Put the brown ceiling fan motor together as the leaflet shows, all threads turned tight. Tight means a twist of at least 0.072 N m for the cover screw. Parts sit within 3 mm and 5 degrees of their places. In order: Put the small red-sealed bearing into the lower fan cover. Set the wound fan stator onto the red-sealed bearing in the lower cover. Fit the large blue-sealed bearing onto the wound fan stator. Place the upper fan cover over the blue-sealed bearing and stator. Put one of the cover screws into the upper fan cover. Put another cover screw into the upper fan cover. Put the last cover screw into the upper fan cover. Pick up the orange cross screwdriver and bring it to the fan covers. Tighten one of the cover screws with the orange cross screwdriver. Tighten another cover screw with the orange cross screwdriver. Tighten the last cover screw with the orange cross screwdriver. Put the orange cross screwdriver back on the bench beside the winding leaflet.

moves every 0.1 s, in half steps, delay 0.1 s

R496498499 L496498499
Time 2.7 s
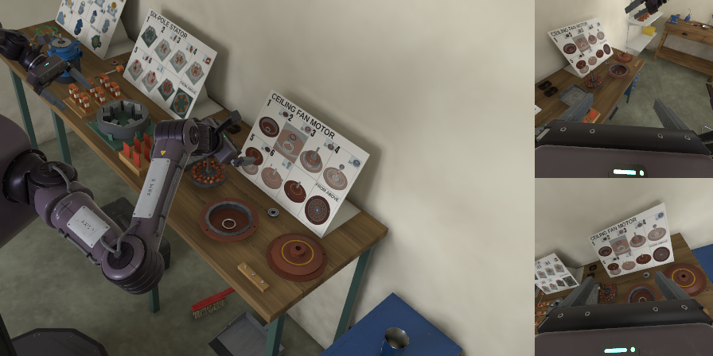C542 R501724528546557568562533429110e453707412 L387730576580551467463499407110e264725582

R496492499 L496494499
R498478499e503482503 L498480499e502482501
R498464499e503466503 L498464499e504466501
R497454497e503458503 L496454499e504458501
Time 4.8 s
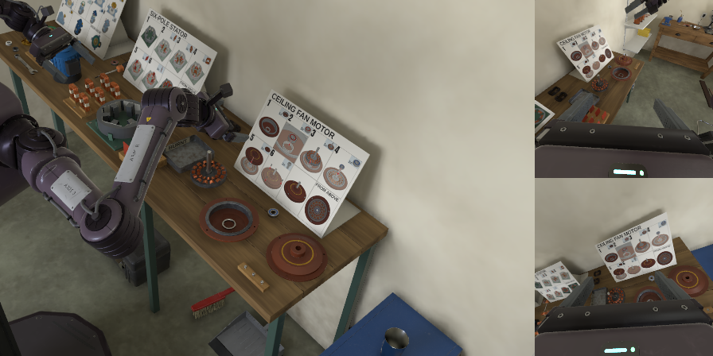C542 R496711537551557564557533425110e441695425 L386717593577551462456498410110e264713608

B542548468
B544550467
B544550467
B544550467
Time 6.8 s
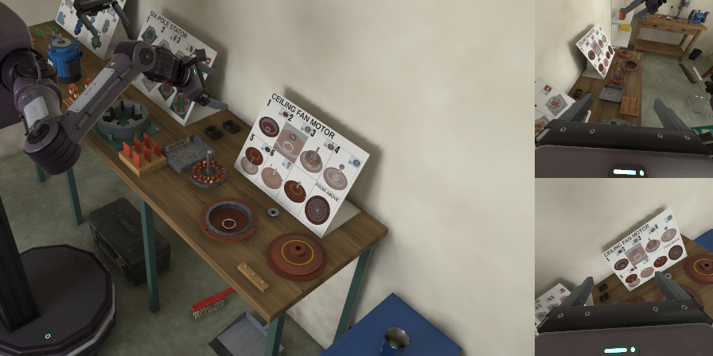C542 R486711570567557547533533412110e401695478 L396717655563551442433498426110e284713704

hold
hold
L496506511499492502460
L495516526496484505460
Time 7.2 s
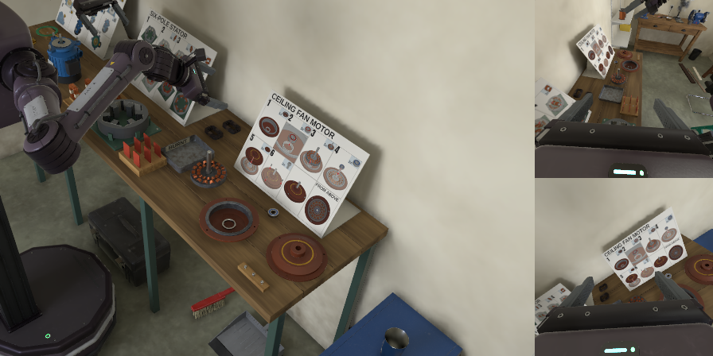C542 R486711570567557547533533412110e401695478 L396717655563551442433499426110e284713704

L491522539493476508460
L488526547492470510500
L487530550492466510500
L488530551492466510460
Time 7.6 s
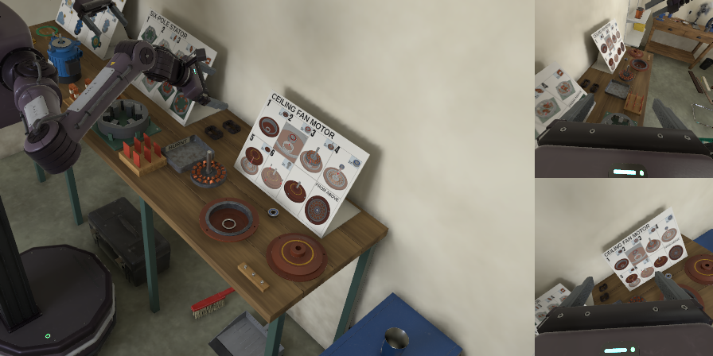C542 R486711570567557547533533412110e401695478 L395722663569553451447491416099e277713702

L488530551492466510466
L490532552492466512500
L488532551492466512500
L488532553492466510500
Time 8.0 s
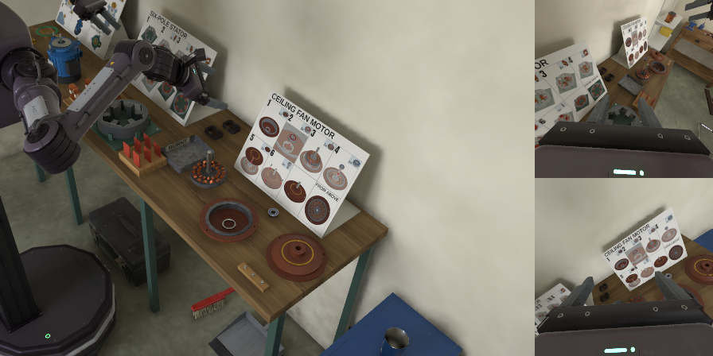C542 R486711570567557547533533412110e401695478 L393729674576556467472482406050e269712700

L486532552492468510500
L487530550492466512500
L487532550492466512500
L486532552492466510500
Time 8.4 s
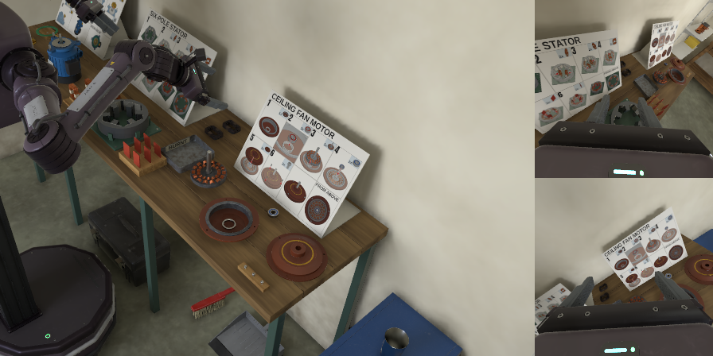C542 R486711570567557547533533412110e401695478 L391737686577562483499474403050e265711698

L486532552492466510500
L487532550492466512500
L485532550492466512500
L485532550492466510500
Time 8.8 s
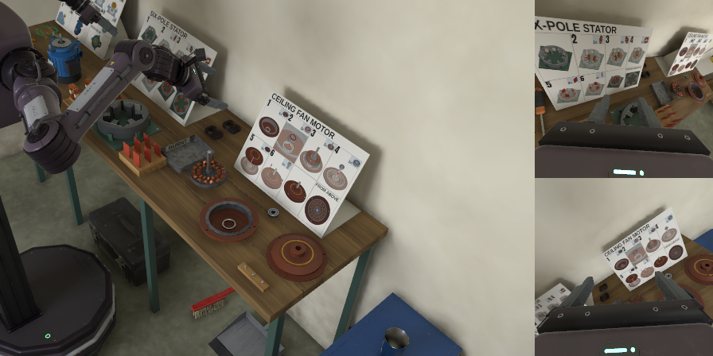C542 R486711570567557547533533412110e401695478 L388744698574567498526469408050e264711698

L485532550494468511500
L484532552493466513500
L485532550492466512500
L483532549492466510500
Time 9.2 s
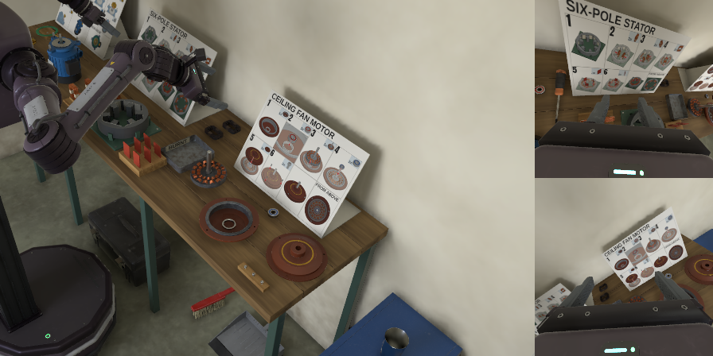C542 R486711570567557547533533412110e401695478 L386752709566574513551468421050e267713699

L483532549492466510500
L483530549492466512500
L483530547492466512500
L483532549493466513500
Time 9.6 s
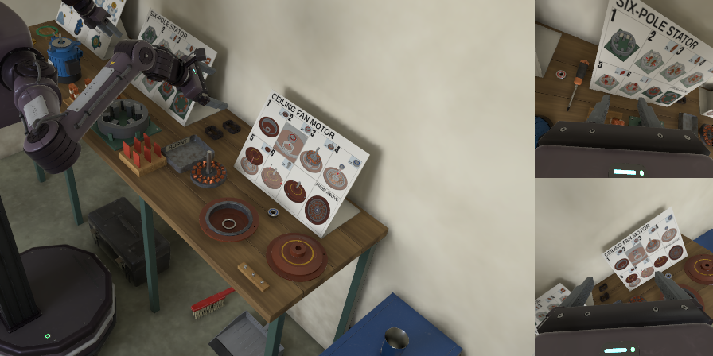C542 R486711570567557547533533412110e401695478 L382759721555580523573468439050e272716700

L483532549493466513500
L482532547492468510500
L482532547492468510500e535500508
L482530547492466512500e538488511
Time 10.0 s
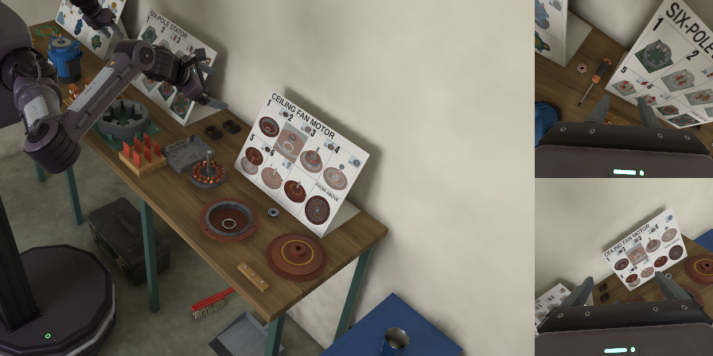C542 R486711570567557547533533412110e401695478 L379767732541586530588472462050e279718702

L482530547492466512500e540480512
L482530547492466510500e541480510
L482530545494466511500e544480509
L482530545493466513500e552480508
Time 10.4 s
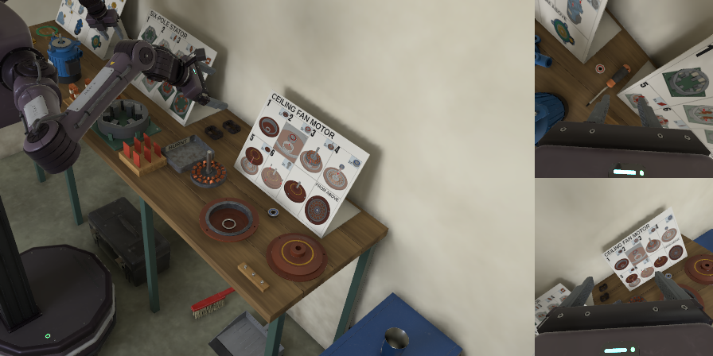C542 R486711570567557547533533412110e401694478 L376774742524591533597478488050e287714704

L482530545492466512500e559478506
L480530544492466512500e558476503
L480528544492466510500e566484500
L482528545492466510500e574496494
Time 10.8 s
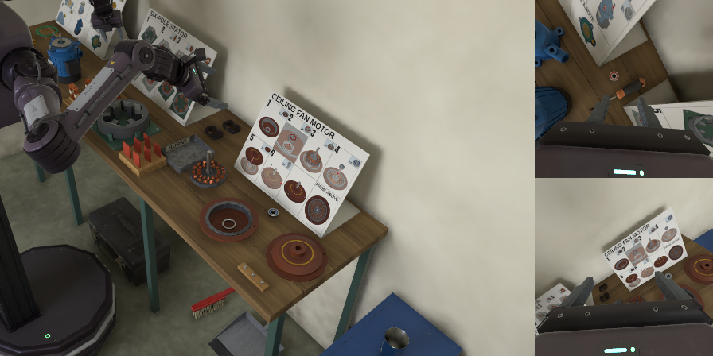C542 R486711570567557547533533412110e400694478 L372781753507595531598488515050e299709705

L483530543494468511500
L484528539494470511500
L488522530495476509500
L489514519496484505500
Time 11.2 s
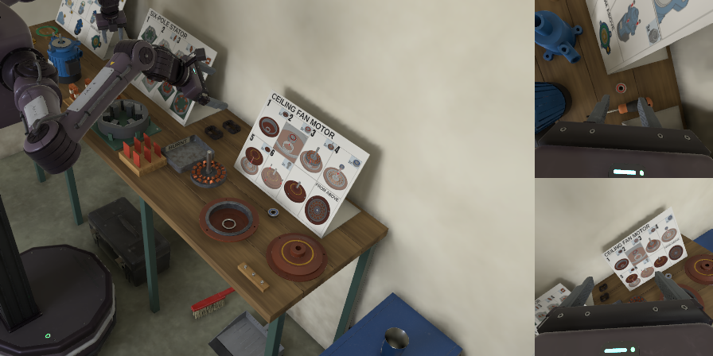C542 R486711570567557547533533412110e401695478 L369788763492596525592497540050e315709703

L490504509499492502500
hold
hold
L497500497500500500500
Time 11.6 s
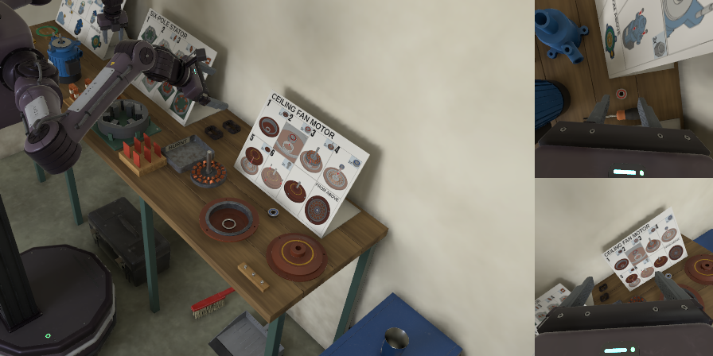C542 R486711570567557547533533412110e400695478 L368790766488597523588500547050e323710700

hold
hold
hold
hold
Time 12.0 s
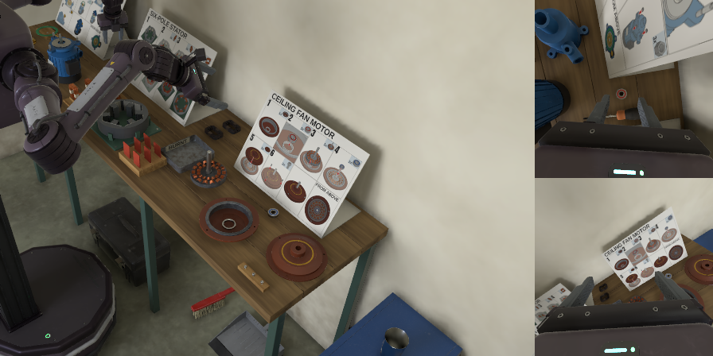C542 R486711570567557547533533412110e400695478 L368790766488597523588500547050e324710700

L492498497
L491498495
L493498495
hold
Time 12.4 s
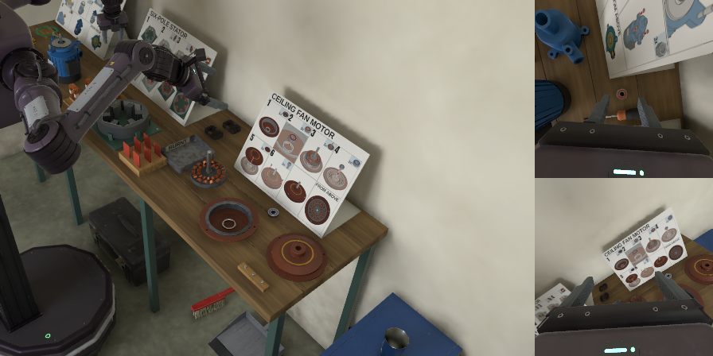C542 R486711570567557547533533412110e400695478 L368790765488597523588500547050e323710701

hold
L497502497
L497518497
L495540496
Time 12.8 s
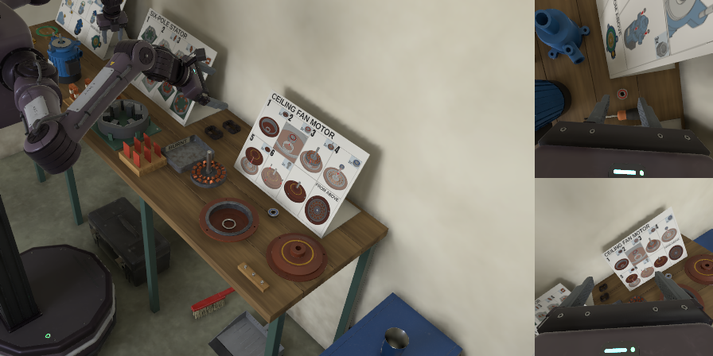C542 R486711570567557547533533412110e400695478 L367790765488597523588500547050e323710701

L495564496
L495578496
L497572497
L498554499
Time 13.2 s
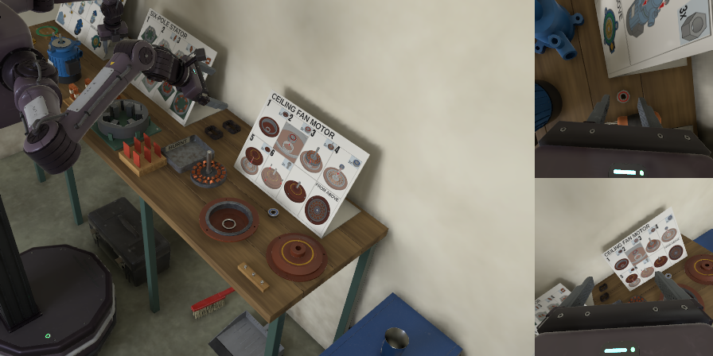C542 R486711570567557547533533412110e400695478 L367803765488597523588500547050e327716698

L500534500503500499500
L498526495
L492524493500500500500e492514499
Le485508507
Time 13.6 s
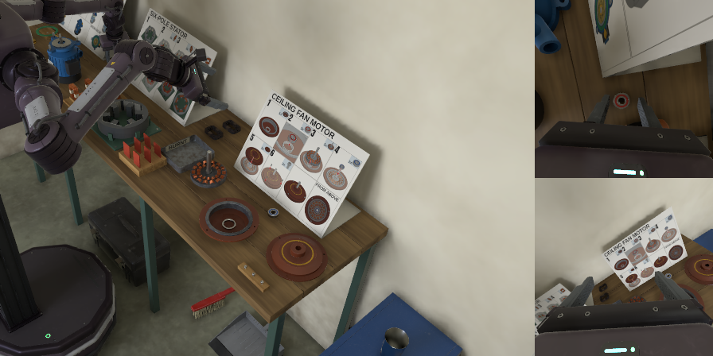C542 R486711570567557547533533412110e400695478 L368813765488596524588499547050e336722691

L489504496
hold
hold
hold
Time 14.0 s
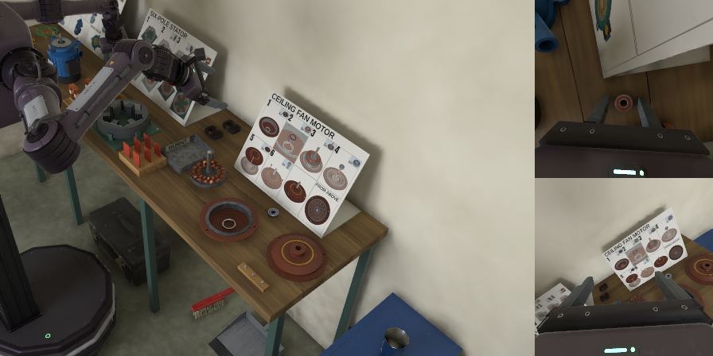C542 R485711570567557547533533412110e400695478 L367815765488597523588500547050e334723692

hold
L496496494
L496494494
hold
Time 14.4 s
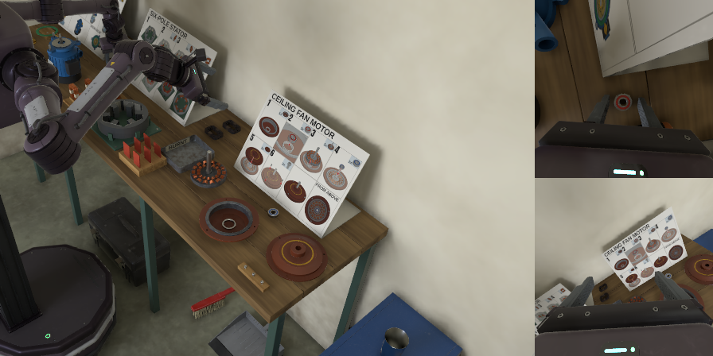C542 R486711570567557547533533412110e400695478 L367815765488597523589500547050e334723692

hold
L496498494
hold
L493498495e501500498
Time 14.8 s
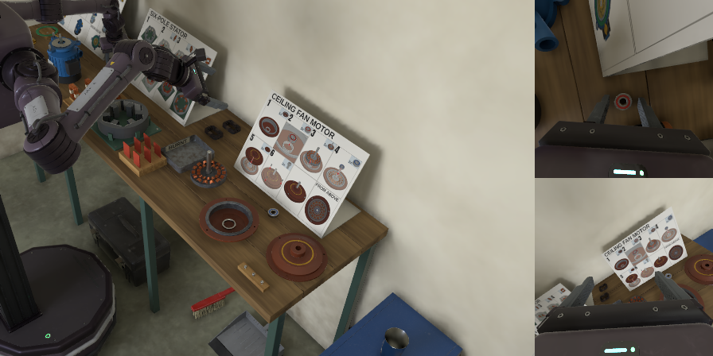C542 R486711570567557547533533412110e400695478 L368815765488597523589500547050e333723693

Le497502501
L493498495500500500469e497502503
Le498502499
L495496496
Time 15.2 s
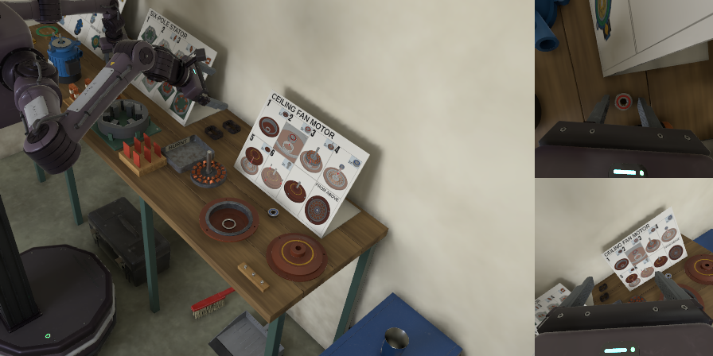C542 R486711570567557547533533412110e400695478 L367815765488597523588500547050e332723693

hold
hold
hold
hold
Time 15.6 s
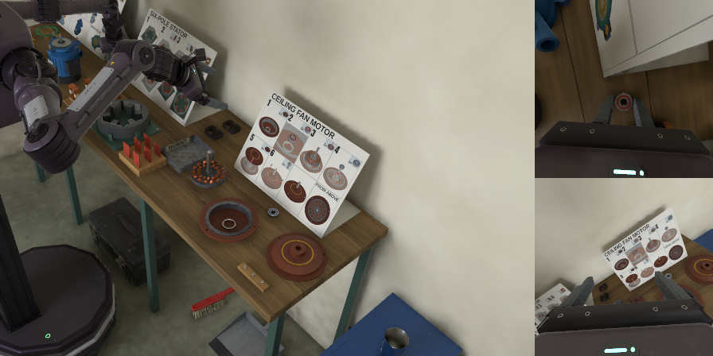C542 R486711570567557547533533412110e400694478 L367815765488597523589500547031e331723693

hold
L497486497e494498504
L498464495e471498515
L496446488500504500500e448494526
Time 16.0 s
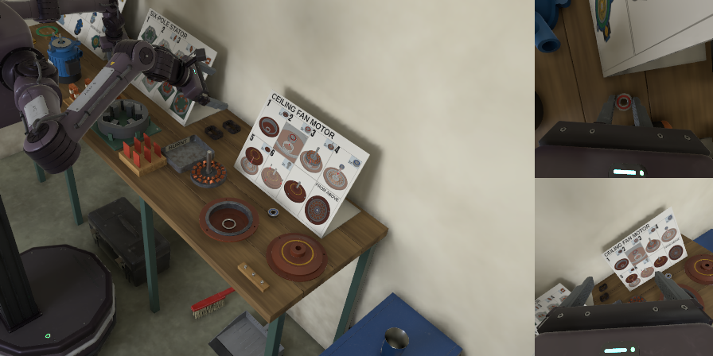C542 R486711570567557547533533412110e400694478 L368813765487596523589500547031e330723694

L493438476498510499500e438490527
L494438462498518499500e436490524
L498448446498526499500
L500456439500532500500
